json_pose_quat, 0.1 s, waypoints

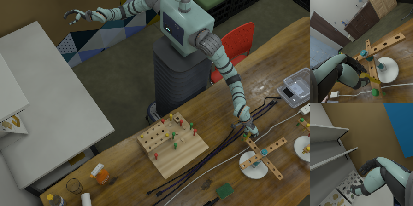R 524 -427 580, 97 -4 -22, 0 -99 15, 42, tips 13 12 104, 18 67 105, 3 67 105. L 59 692 278, 0 -1 -100, 36 -93 1, 12, tips 13 -26 104, 18 -49 105, 3 -52 105. Base. Camera 849 931 1809, -28 -41 -87, -80 60 -3
{"right": {"position": [0.524, -0.427, 0.580], "rotation": [0.061, 0.781, 0.046, 0.620], "gripper": 0.042, "thumb": [0.013, 0.012, 0.104], "index": [0.018, 0.067, 0.105], "middle": [0.003, 0.067, 0.105]}, "left": {"position": [0.059, 0.692, 0.278], "rotation": [0.005, 0.983, 0.184, -0.001], "gripper": 0.012, "thumb": [0.013, -0.026, 0.104], "index": [0.018, -0.049, 0.105], "middle": [0.003, -0.052, 0.105]}, "base": [0.000, 0.000, 0.000]}

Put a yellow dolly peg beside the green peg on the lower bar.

{"right": {"position": [0.525, -0.428, 0.579], "rotation": [0.061, 0.780, 0.045, 0.621], "gripper": 0.043, "index": [0.017, 0.066, 0.105]}, "left": {"position": [0.044, 0.705, 0.277], "rotation": [0.001, 0.978, 0.208, 0.001], "gripper": 0.000, "thumb": [0.014, -0.034, 0.102], "index": [0.018, -0.044, 0.103], "middle": [0.004, -0.049, 0.104]}, "base": [0.001, 0.000, 0.000]}
